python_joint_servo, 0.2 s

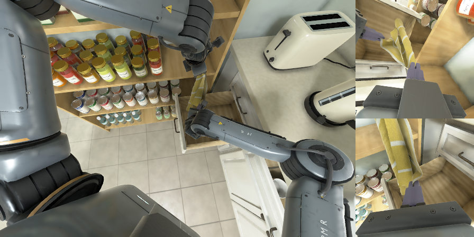R joints 84 5 -110 99 -56 -62 -24, 530 78 830, 80 17 -58, 27 -96 9, 2. L joints 130 24 -128 103 -60 6 -56, 586 160 1011, 43 6 -90, 58 75 33, 2. Torso joints 562. Base. Head 31 69. Camera 208 29 1429, 31 19 -93, 52 -85 0
right.servo_j([1.474, 0.086, -1.912, 1.732, -0.980, -1.087, -0.427])
right.gripper.move(0.002)
left.servo_j([2.274, 0.417, -2.227, 1.794, -1.040, 0.097, -0.971])
left.gripper.move(0.002)
torso.move(0.562)
base.move(0.000, 0.000, 0.000)
head.move(0.548, 1.201)

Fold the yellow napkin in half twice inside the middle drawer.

right.servo_j([1.456, 0.075, -1.799, 1.761, -1.268, -1.025, -0.304])
right.gripper.move(0.000)
left.servo_j([2.264, 0.407, -2.242, 1.768, -1.029, 0.114, -1.128])
left.gripper.move(0.000)
